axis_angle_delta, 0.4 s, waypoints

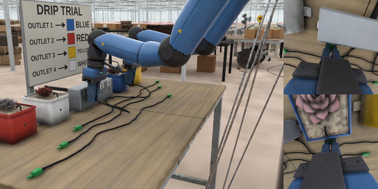R 608 -232 856, 15 1 -99, 1 -100 0, 12. L 607 98 852, 15 0 -99, 1 -100 0, 12. Base. Camera 11 992 1144, 39 -89 -25, -92 -40 1

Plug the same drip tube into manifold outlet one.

right position: 1.0 -0.1 0.0; rotation: -0.48 -0.70 -0.53 0.4; gripper: 0.0
left position: 1.0 0.1 0.0; rotation: 0.33 -0.77 0.55 0.4; gripper: 0.0
base: 0.0 0.0 0.0
